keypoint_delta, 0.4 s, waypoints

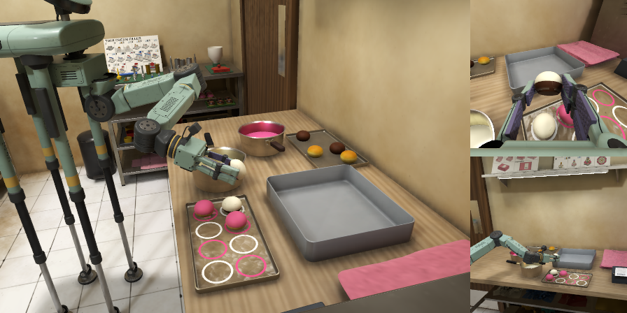R -26 418 795, 91 35 -22, -24 0 -97, 47. Base. Camera 556, -2 43 90, 100 5 0

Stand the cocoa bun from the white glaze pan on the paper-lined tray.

R519519398499500494500499503
